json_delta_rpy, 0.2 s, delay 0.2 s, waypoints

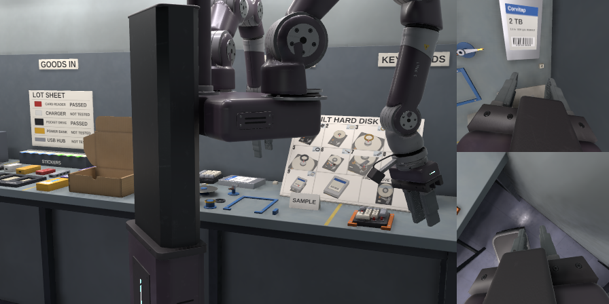R 339 -286 948, 30 -10 -95, -3 -99 10, 28. L 399 481 987, 23 20 -95, 88 39 29, 59. Base. Camera -491 -983 1245, 45 88 -15, 89 -46 0

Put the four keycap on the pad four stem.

{"right": {"position": {"x": 0.0, "y": -0.3, "z": -0.1}, "rotation": {"roll": 0.1, "pitch": 0.0, "yaw": 0.0}}, "left": {"position": {"x": 7.0, "y": 24.5, "z": -10.0}, "rotation": {"roll": -1.5, "pitch": 2.4, "yaw": 1.9}}, "base": {"forward": -0.1, "left": 0.1, "turn_left": 0.0}}
